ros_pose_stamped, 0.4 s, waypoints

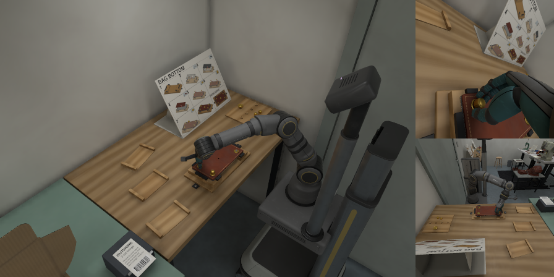R 426 274 57, 0 0 -100, 68 -74 0, 18, tips 12 23 105, 21 54 106, 5 53 106. Base. Camera -179 1008 1006, 46 -60 -65, -79 -62 1
pose: {position: {x: 0.4259, y: 0.2737, z: 0.0565}, orientation: {x: -0.932, y: -0.363, z: 0.002, w: 0.001}}
gripper: {position: 0.0185}
thumb: {thumb_x: 0.0121, thumb_y: 0.0227, thumb_z: 0.1046}
index: {index_x: 0.0209, index_y: 0.0540, index_z: 0.1063}
middle: {middle_x: 0.0053, middle_y: 0.0535, middle_z: 0.1057}
base: {forward: 0.0000, left: 0.0000, turn_left: 0.000}

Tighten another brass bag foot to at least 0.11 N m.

pose: {position: {x: 0.4246, y: 0.2733, z: 0.0573}, orientation: {x: -0.665, y: -0.747, z: 0.004, w: -0.001}}
gripper: {position: 0.0212}
thumb: {thumb_x: 0.0122, thumb_y: 0.0221, thumb_z: 0.1045}
index: {index_x: 0.0200, index_y: 0.0560, index_z: 0.1053}
middle: {middle_x: 0.0053, middle_y: 0.0566, middle_z: 0.1056}
